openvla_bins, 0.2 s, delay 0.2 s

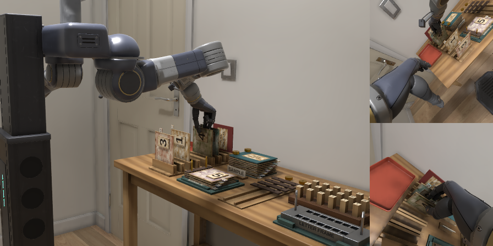R 68 27 1617, -2 98 18, 77 -10 63, 12, tips 15 34 124, 24 62 125, 7 60 125, -10 40 65, -21 39 59. L -270 -103 1593, -11 99 10, -92 -7 -39, 96, tips 15 12 123, 21 -106 124, 4 -106 125, -13 -107 122, -28 -104 102. Base. Camera 443, 2 -98 -18

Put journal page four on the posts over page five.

128 128 128 128 128 128 36 128 128 128 128 127 129 128 128 128 128 128 128 128 128 128 128 128 128 128 128 128 255 128 128 128 128 128 128 128 128 128 128 128 128 128 128 128 128 128 128
